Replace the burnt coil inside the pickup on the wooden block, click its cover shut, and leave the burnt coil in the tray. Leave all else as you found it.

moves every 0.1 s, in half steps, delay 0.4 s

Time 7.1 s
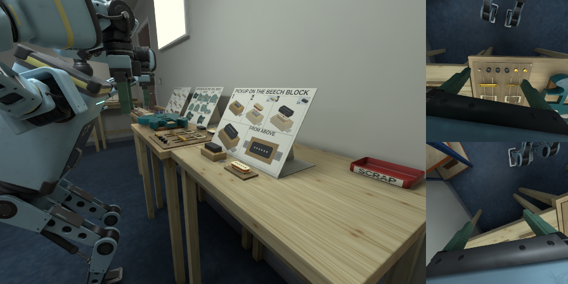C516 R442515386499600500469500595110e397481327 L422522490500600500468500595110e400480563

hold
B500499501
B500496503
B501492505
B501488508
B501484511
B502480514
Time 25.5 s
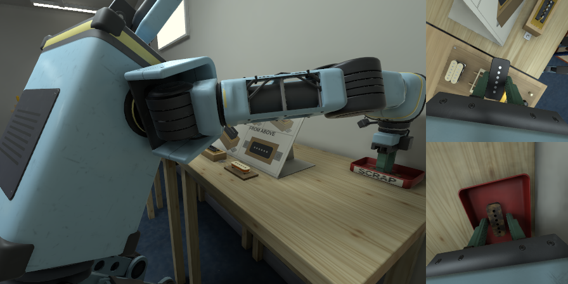C516 R628569390500600500587500550042e565505347 L481545495518597483429500429035e394494505

R498462500
R498442500
R495432495500500500505
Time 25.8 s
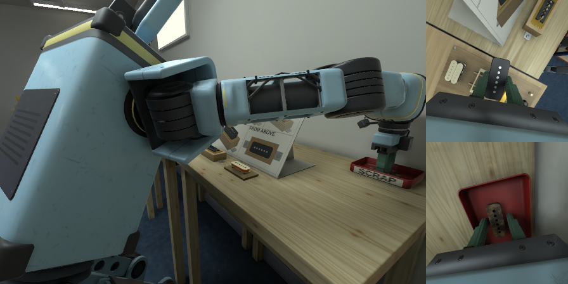C516 R628569390500600500587500550042e565505347 L481545495518597483429500429035e394494505

R481436482
R465450469500502500508
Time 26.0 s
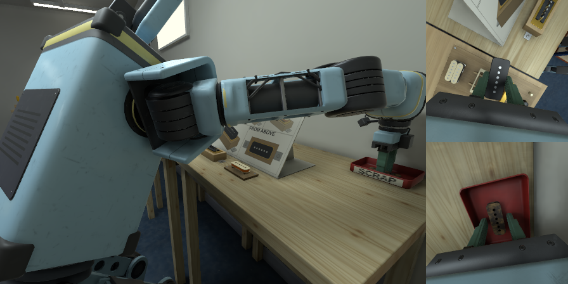C516 R628565390500600500587500550042e565503347 L481545495518597482429500429035e394494505

R465468469
R473482479
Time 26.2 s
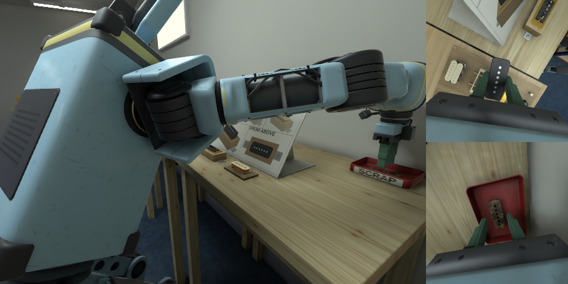C516 R628560390500600500587500550042e565502346 L481545495518597482429500429035e394494505

R488494490
R496498497
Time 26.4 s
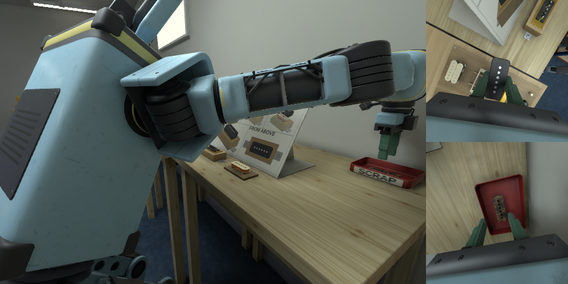C516 R625553387500600500587500550050e564499343 L481545496518597482429500429035e394494505

R500500500
hold
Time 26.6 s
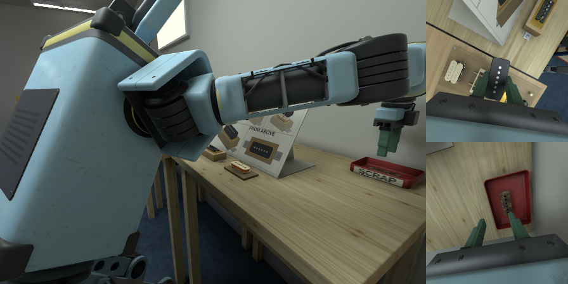C516 R622550384500600501587499550050e563497335 L481545495518597482429500429035e394494505

hold
B499503497
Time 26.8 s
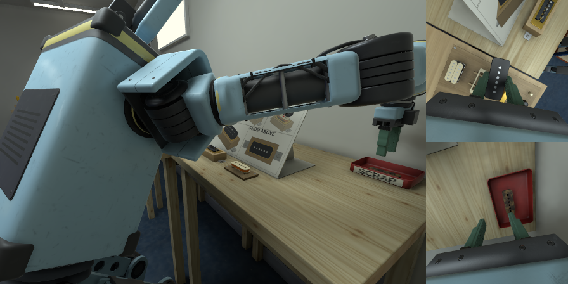C516 R621550383500600500587500550050e563498333 L481545495518597482429500429035e394494505

B497509493
B495515488
B493520483
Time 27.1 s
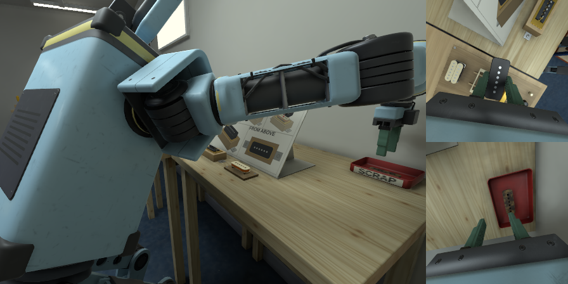C516 R621549383500600500587500550050e563498333 L481545495518597483429500429035e394494505

B492525479
B491530476
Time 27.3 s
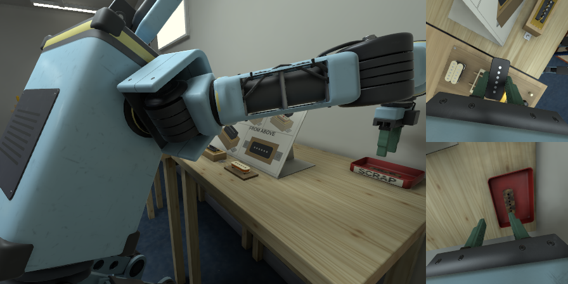C516 R620550382500600500587500549050e561498332 L481545495517597482429500430035e394494506

B490533474
B489534472
